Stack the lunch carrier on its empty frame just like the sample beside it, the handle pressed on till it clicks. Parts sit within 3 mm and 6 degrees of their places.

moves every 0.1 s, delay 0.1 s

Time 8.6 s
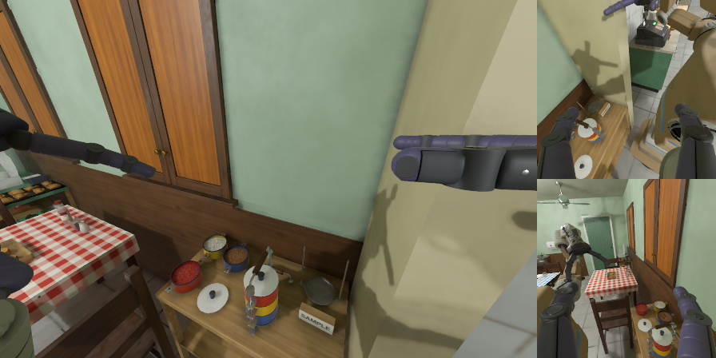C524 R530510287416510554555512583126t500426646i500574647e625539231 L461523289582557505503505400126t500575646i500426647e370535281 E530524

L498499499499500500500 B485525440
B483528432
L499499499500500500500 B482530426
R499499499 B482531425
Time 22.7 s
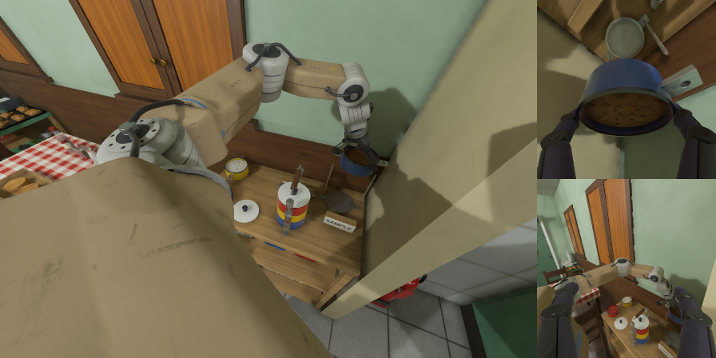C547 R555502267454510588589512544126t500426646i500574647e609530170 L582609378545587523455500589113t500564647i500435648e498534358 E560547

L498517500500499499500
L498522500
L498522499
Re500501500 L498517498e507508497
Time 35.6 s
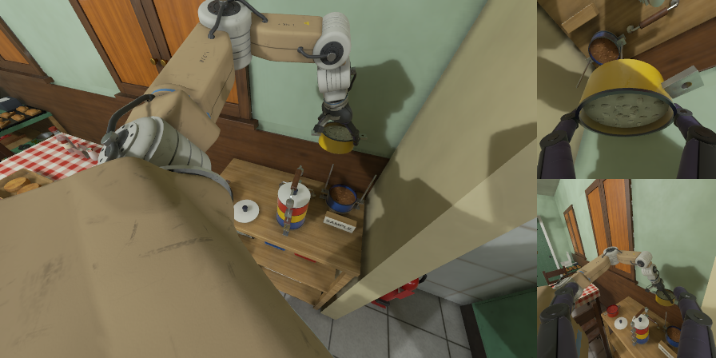C547 R555502267455510588589512544126t500426646i500574647e609530170 L560589385536587533433500574113t500565647i500436648e481519360 E560547

L543524486500518499500
L533530487500513499500
L523532490500507499500
L511527493
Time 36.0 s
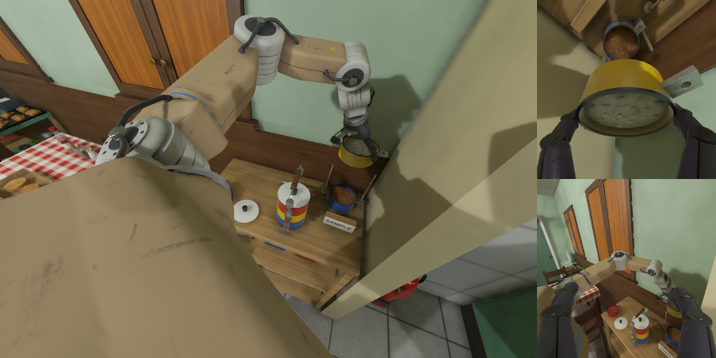C547 R555502267455510588589512544126t500426646i500574647e609530170 L579601379544587523454500589113t500565647i500436648e495524357 E560547

L504520496
L499510498
hold
hold
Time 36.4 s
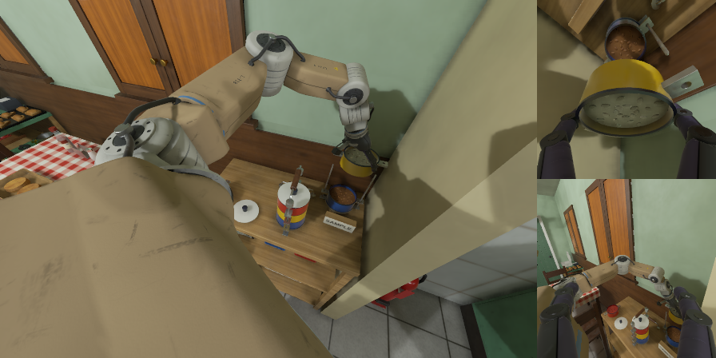C547 R555502267454510588589512544126t500426646i500574647e609530170 L582609378544587522455500589113t500565647i500436648e499530357 E560547

hold
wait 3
L498497498
hold
hold
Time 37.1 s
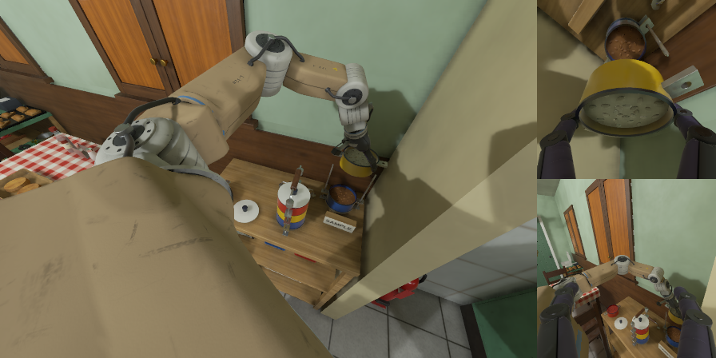C547 R555502267454510588589512544126t500426646i500574647e609530170 L582609378545587522455500589113t500565647i500436648e498530357 E560547

L499497499
hold
L499502498
L498511499501500499500
L498519499501499499500
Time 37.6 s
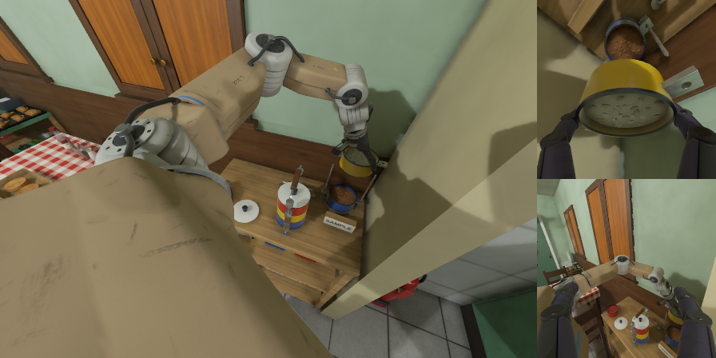C547 R555502267454510588589512544126t500426646i500574647e609530170 L582610378545587522455500589113t500565647i500436648e498531357 E560547

L498523499
L499519498
L499513499
L499508498
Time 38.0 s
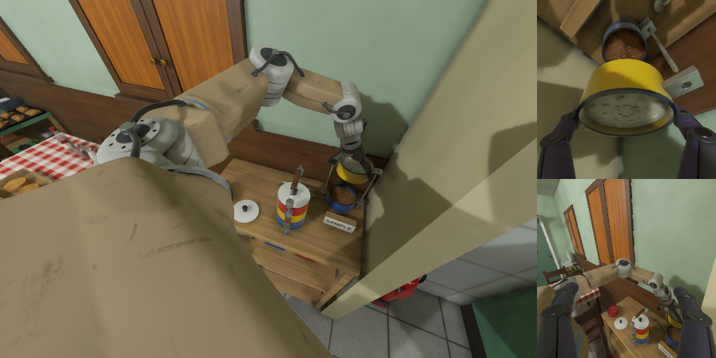C547 R555502267455510588589512544126t500426646i500574647e609530170 L582619378545586523454500589113t500565647i500436648e499536357 E560547

L499506498
L499503499
hold
hold
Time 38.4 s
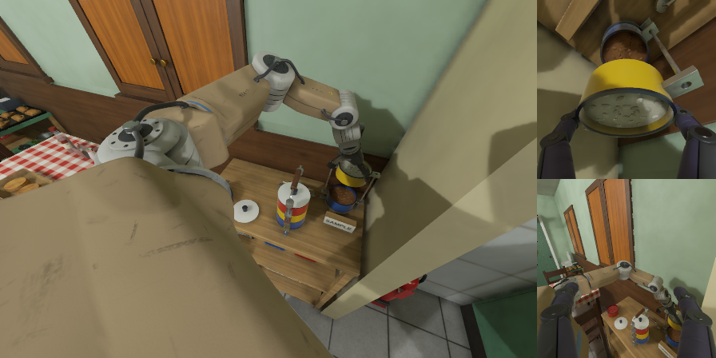C547 R555502267454510588589512544126t500426646i500574647e609530170 L582624379545586523454500589113t500565647i500436648e500539357 E560547

hold
L499505497e507501497
L499514497e508508496
L499524498e509516495
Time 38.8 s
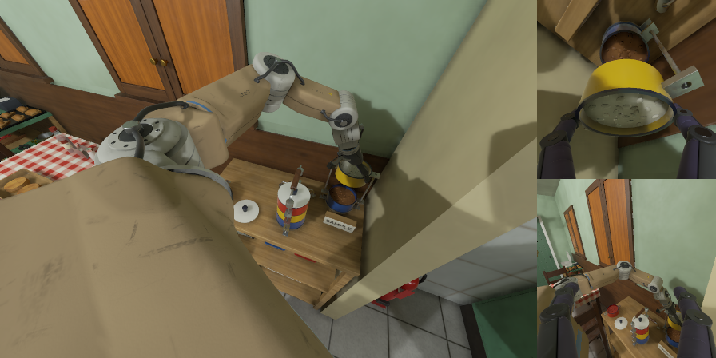C547 R555502267454510588589512544126t500426646i500574647e609530170 L582625378545586523454500589113t500565647i500436648e501539357 E560547

L499529499
L498533498
L498535498
L499530498
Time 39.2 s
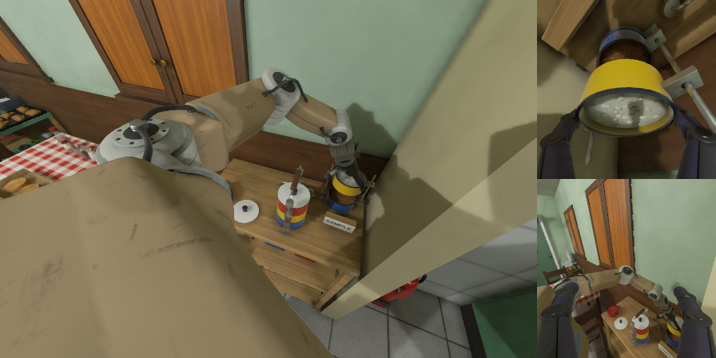C547 R555502267455510588589512544126t500426646i500574647e609530170 L582638378545586523454500589113t500565647i500436648e503547354 E560547

L499523498
L499515498500500500500
L498509499
L499505498
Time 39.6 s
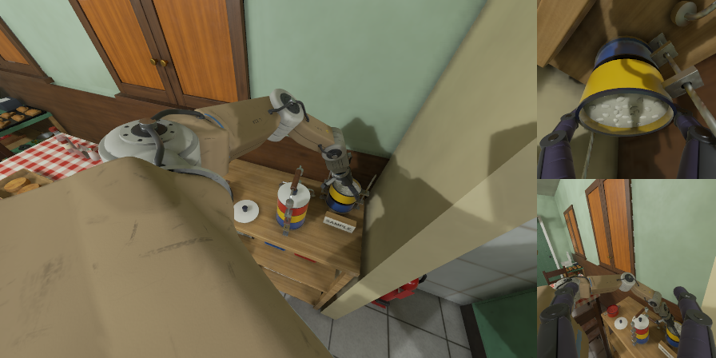C547 R555502267455510588589512544126t500426646i500574647e609530170 L582650378545586523454500589113t500565647i500436648e506556351 E560547

L499503498
L499501498
hold
L498498499
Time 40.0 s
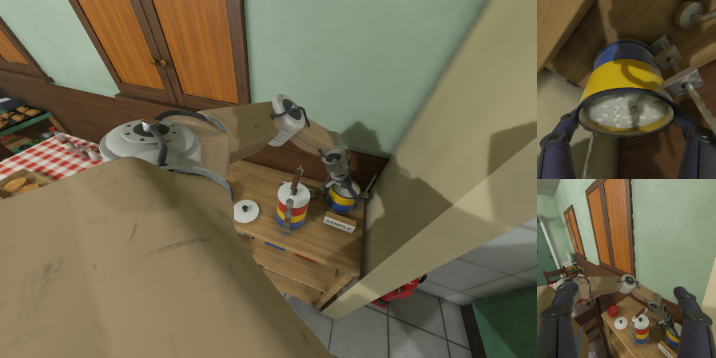C547 R555502267454510588589512544126t500426646i500574647e609530170 L582653378545586523454500589113t500565647i500436648e507558350 E560547

hold
L499499499t500484502i500525502
Lt500495501i500508502
Lt500501500i500499500
Lt500503500i500497500
Lt500505500i500496501
Lt500507500i500495500
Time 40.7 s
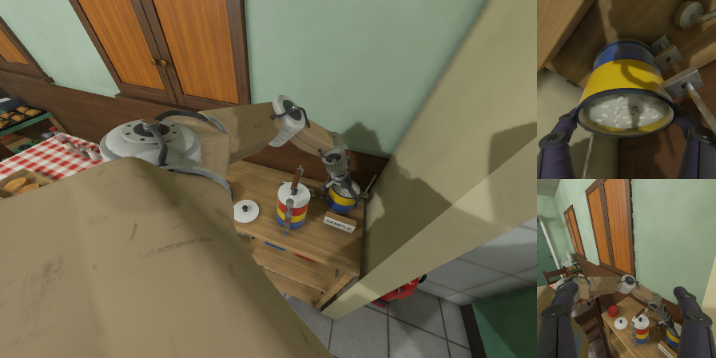C547 R555502267454510588589512544126t500426646i500574647e609530170 L582653378545586523454500589119t500568647i500432647e507558350 E560547

Lt500505500
Li500499499
L498496499
L498486499
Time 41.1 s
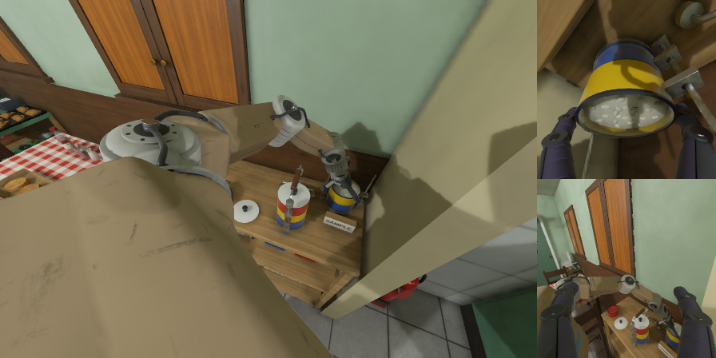C547 R555502267454510588589512544126t500426646i500574647e609530170 L582653378545587523454500589126t500574647i500428647e507558350 E560547

L499475499i500499500
L499463499i500499500
L499453499
L499447498e493465508
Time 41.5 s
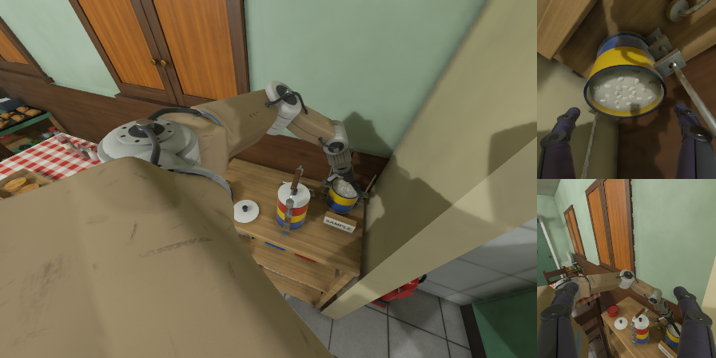C547 R555502267454510588589512544126t500426646i500574647e609530170 L582642378545586523454500589126t500574647i500427647e504552353 E560547

L499447498e495465505
L499454499
L497460500
L489468501500498500500
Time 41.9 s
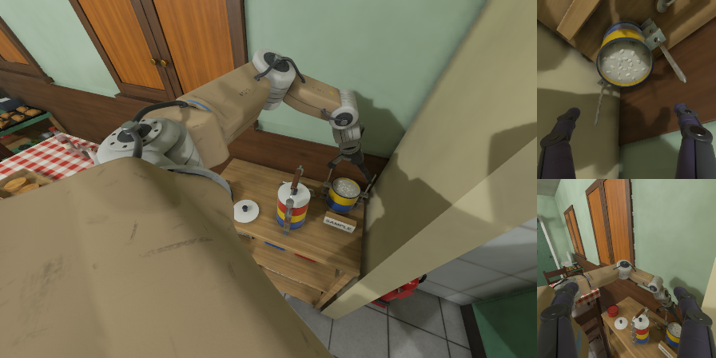C547 R555502267454510588589512544126t500426646i500574647e609530170 L582621378545586523454500589126t500574647i500427647e500538357 E560547

L480471504500494500500
L467476509500487500500
L457480514500481500500
L452487518500478500500
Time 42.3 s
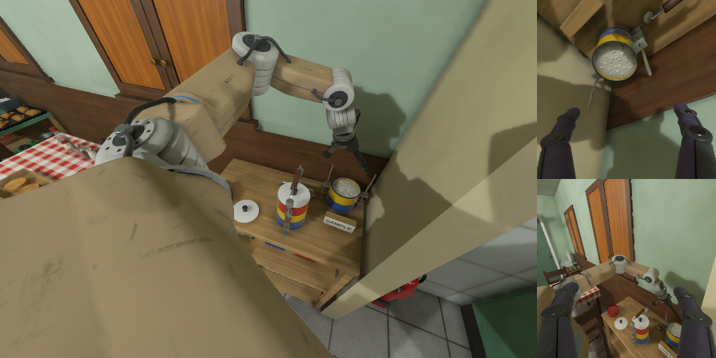C547 R555502267454510588589512544126t500426646i500574647e609530170 L571610382542586529443500582126t500574647i500427647e492531360 E560547

L451493519500477500500e477494505
L450500520500476500500e478497504
L450505520501476500500e480503504
L450510519501476501500
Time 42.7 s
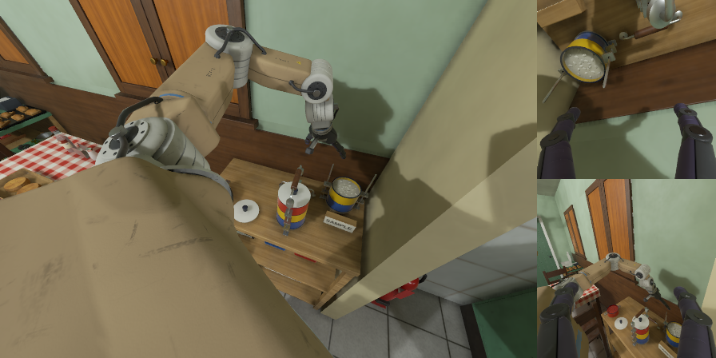C547 R555502267454510588589512544126t500426646i500574647e609530170 L551608391531586541419501558126t500574647i500427647e480528363 E560547

L450513517500477501500
L451516513500479500500
L450518510501479500500
L450520506501480501500
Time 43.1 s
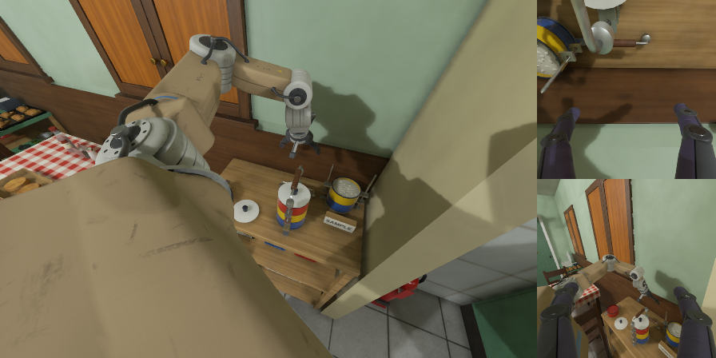C547 R555502267454510588589512544126t500426646i500574647e609530170 L529615398516586549404501529126t500574647i500427647e470532364 E560547

L452520502500481501500
L450521498500482500500
L450520495500483500500
L450520492500484500500
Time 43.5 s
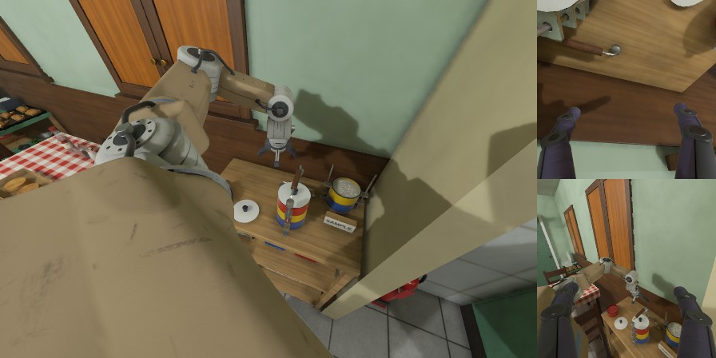C547 R555502267454510588589512544126t500426646i500574647e610530170 L508625399502585552400501502126t500574647i500427647e461537365 E560547

L450520489499485500500e481505497
L451519485499486500500e479505496
L452517483499487501500e476510495
L452515481500488501500
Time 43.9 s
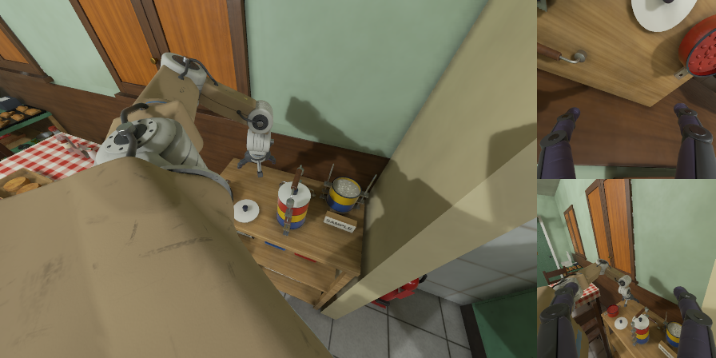C547 R555502267454510588589512544126t500426646i500574647e610530170 L487634395490586550402501480126t500574647i500427647e451541363 E560547

L452515478500489500500
L452514476499491500500
L453512476499494500500
L455511474
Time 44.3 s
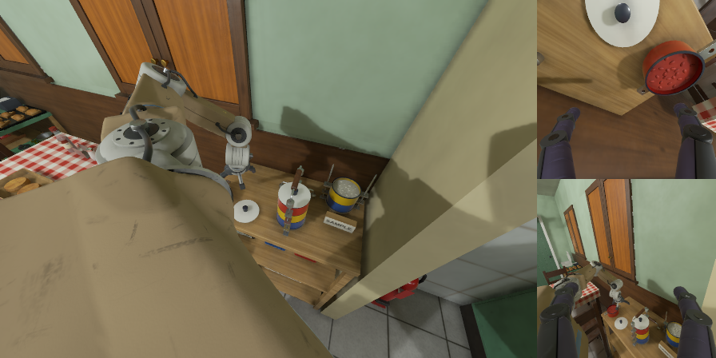C547 R555502267454510588589512544126t500426646i500574647e610531170 L466641386483586548406500466126t500574647i500427647e439544359 E560547

L457510474
L465507478
L472506483e480491486
L482507491e493492495
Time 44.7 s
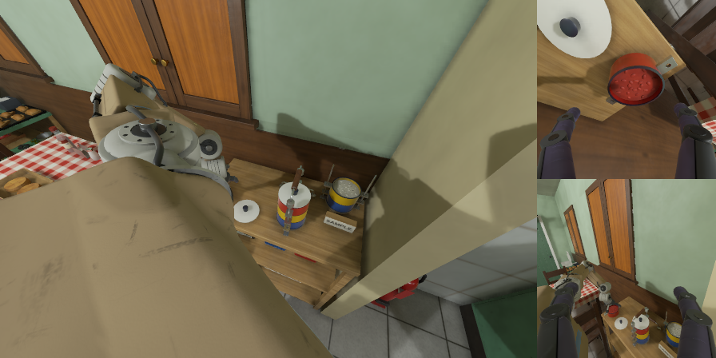C547 R556502267454510588589512544126t500426646i500574647e610531170 L450645377482586547407500464126t500574647i500427647e425543351 E560547

L491508497e501497501
L497504500e502500500
hold
hold
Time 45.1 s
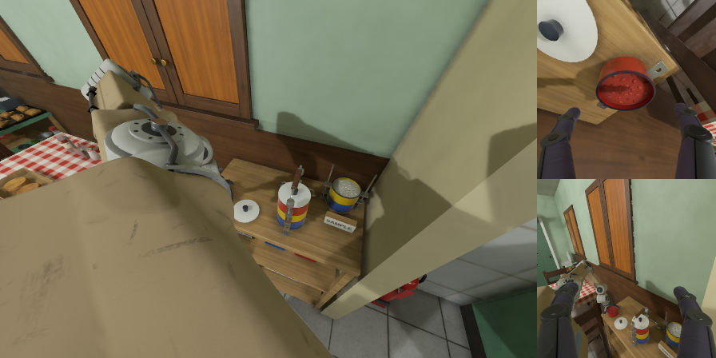C547 R556502267454510588589512544126t500426646i500574647e610531170 L446648376482586547407500464126t500574647i500427647e423541350 E560547

hold
hold
L500499499
L499503501
L498511504
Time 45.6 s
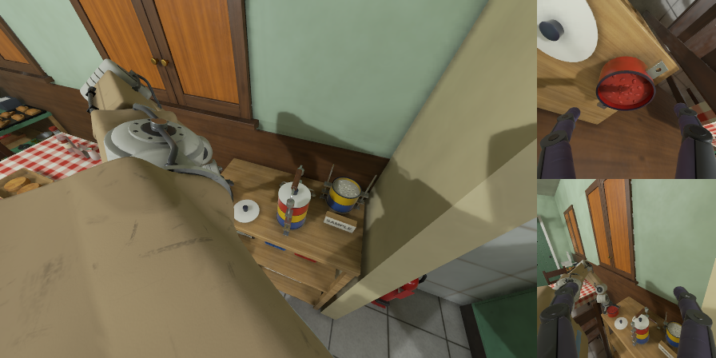C547 R556502267455510588589512544126t500426646i500574647e610531170 L446648376482586547407500465126t500574647i500427647e423541350 E560547

L497518508e517507512
L496523510e522510515
L495525510
L495523509
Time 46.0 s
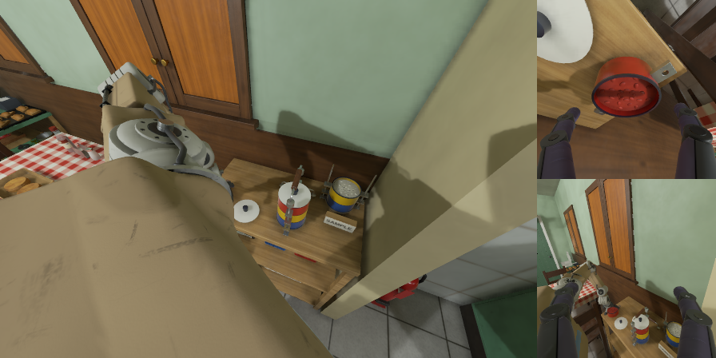C547 R556502267455510588589512544126t500426646i500574647e610531170 L445656379482586547407500464126t500574647i500427647e429543354 E560547

L496519508
L497515507
L497509504
hold
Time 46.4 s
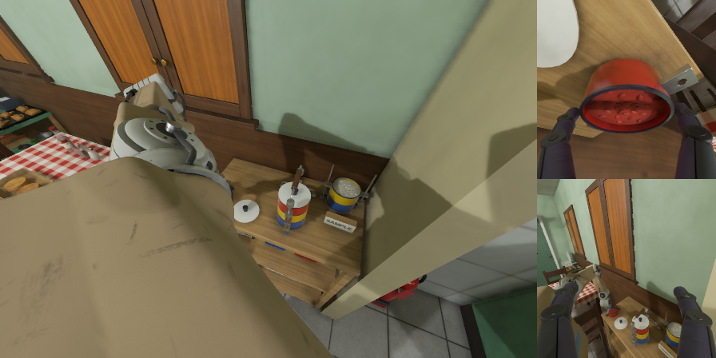C547 R556502267455510588589512544126t500426646i500574647e610530170 L443665383482586547407500465126t500574647i500427647e436549357 E560547

L499499499
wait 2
Lt500489500i500511500
hold
Li500506499
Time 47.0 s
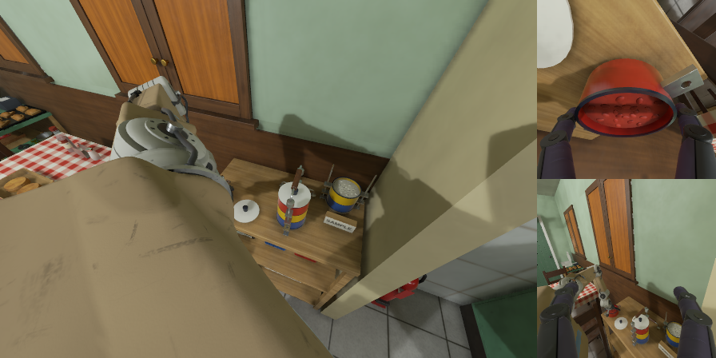C547 R556502267454510588589512544126t500426646i500574647e610531170 L443666384482586547406500465124t500570647i500431647e437550357 E560547

Lt500499502i500505503
Lt500491504i500519505
Lt500482504i500533505
L500493499t500481503
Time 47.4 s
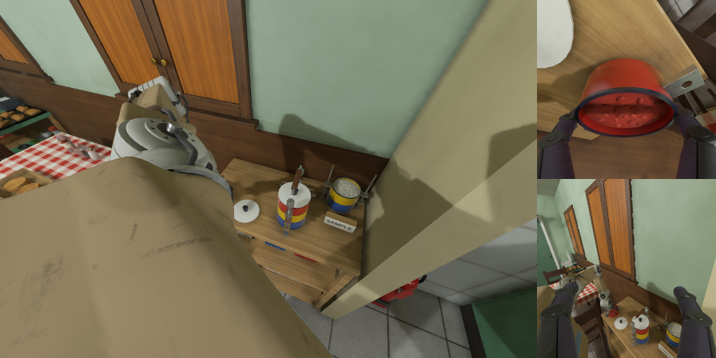C547 R556502267454510588589512544126t500426646i500574647e610531170 L443666384482586547407500465115t500566648i500435648e437550357 E560547

L501484500t500479502i500533502
L506473504500501500500
L514464509500504500500
L523461514500509500500
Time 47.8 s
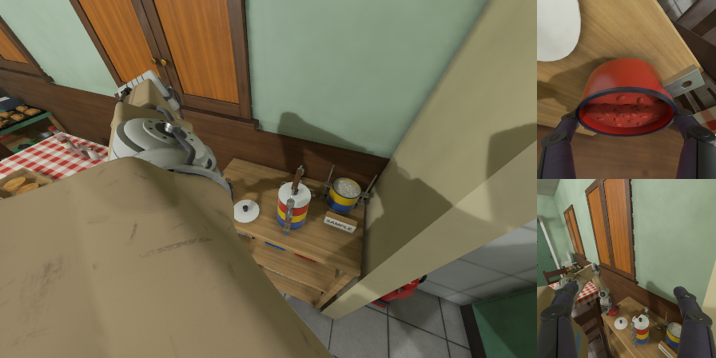C547 R556502267454510588589512544126t500426646i500574647e610530170 L444661384483587547406500465113t500565647i500436648e433546355 E560547

L530459518500515500500
L534460519500518500500
L537460519501519500500
L538463517501519500500
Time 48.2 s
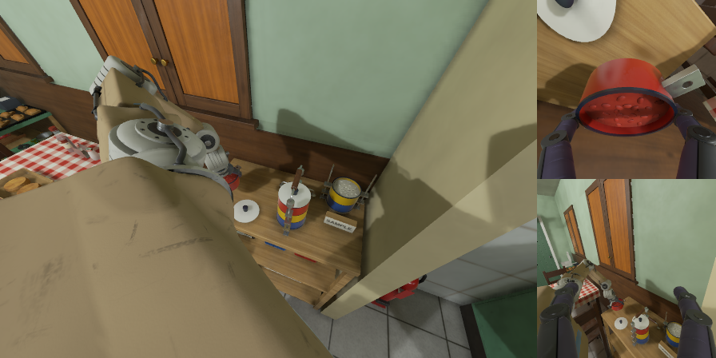C547 R556502267454510588589512544126t500426646i500574647e610531170 L456645392492587549401500484113t500565647i500436648e425539351 E560547

L540463516500520499500
L540463514500519499500
L540464511501519500500
L542466509501519500500
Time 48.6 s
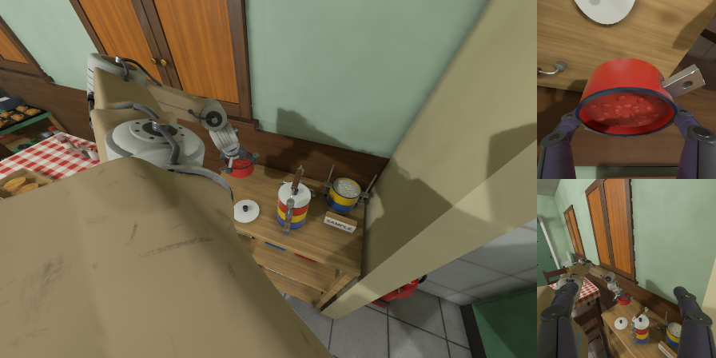C547 R556502267454510588589512544126t500426646i500574647e610531170 L473630399507587549401500513113t500565647i500436648e424537350 E560547

L544466508500519500500
L544467506500519500500
L544467504501519499500
L545468501501519499500
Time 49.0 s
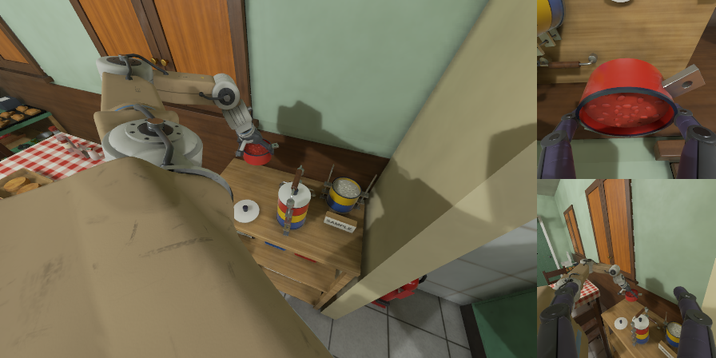C547 R556502267455510588589512544126t500426646i500574647e610531170 L490618403518587546407500537113t500565647i500436648e429538354 E560547

L546469499500519500500
L547470497500518500500
L548473495500518500500
L549475492501518500500
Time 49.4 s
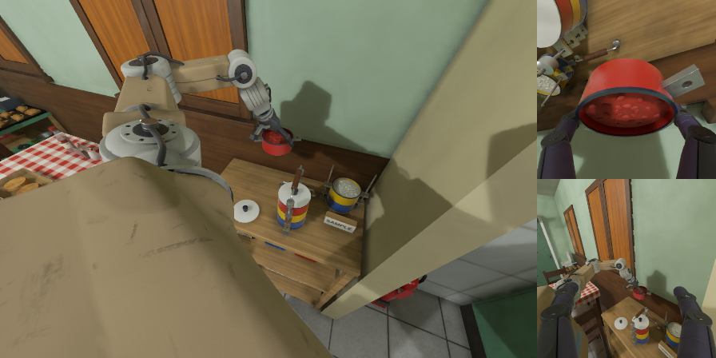C547 R556502267455510588589512544126t500426646i500574647e610530170 L512604403532587538424500564113t500565647i500436648e439540359 E560547

L550476489501517500500
L550479487500516499500
L551482485500515499500
L552487482501514500500e544495505
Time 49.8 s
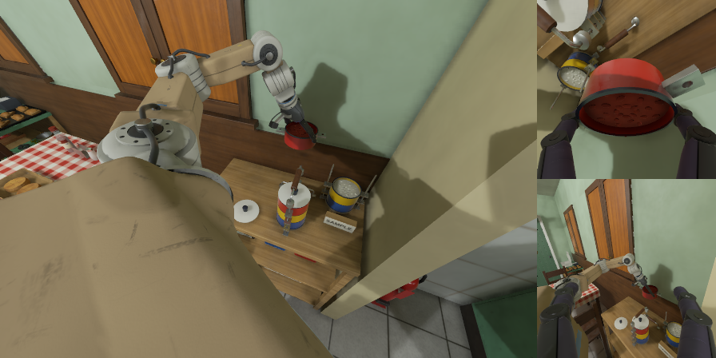C547 R555502267455510588589512544126t500426646i500574647e610530170 L534595399541587528442500582113t500565647i500436648e455540364 E560547

L552491480501513500500e545495501
L550496478500511499500e542498499
L548503477500509500500e543501497
L547509476e544503492
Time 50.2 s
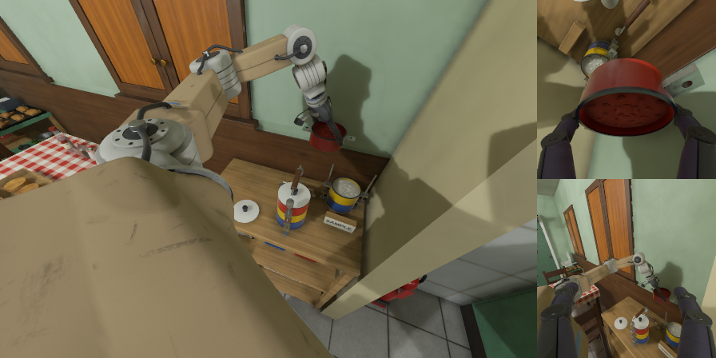C547 R555502267455510588589512544126t500426646i500574647e609530170 L556593391546587520459501591113t500565647i500436648e473538364 E560547

L544515476501498499500
L540521477501494499500t500479503i500531502
L532524481501493500500
L521522486500494499500
